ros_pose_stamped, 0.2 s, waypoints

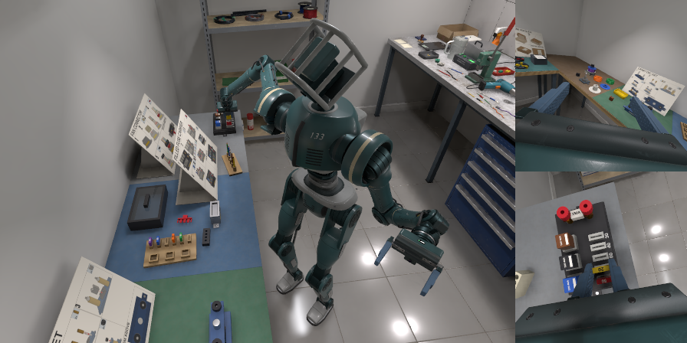R -91 -767 93, -26 -37 -89, -82 57 0, 28. L 272 482 310, 99 11 -7, 11 -99 5, 110. Base. Camera 799 581 1029, -48 -59 -65, -76 65 -4
right_pose: {position: {x: -0.0911, y: -0.7668, z: 0.0927}, orientation: {x: 0.452, y: -0.861, z: 0.107, w: 0.209}}
right_gripper: {position: 0.0277}
left_pose: {position: {x: 0.2722, y: 0.4819, z: 0.3099}, orientation: {x: -0.729, y: -0.058, z: -0.682, w: 0.020}}
left_gripper: {position: 0.1100}
base: {forward: 0.0000, left: 0.0000, turn_left: 0.000}

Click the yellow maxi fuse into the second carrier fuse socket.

right_pose: {position: {x: -0.0901, y: -0.7672, z: 0.0877}, orientation: {x: 0.452, y: -0.861, z: 0.105, w: 0.206}}
right_gripper: {position: 0.0188}
left_pose: {position: {x: 0.2722, y: 0.4819, z: 0.3100}, orientation: {x: -0.729, y: -0.058, z: -0.682, w: 0.020}}
base: {forward: 0.0000, left: 0.0002, turn_left: 0.000}
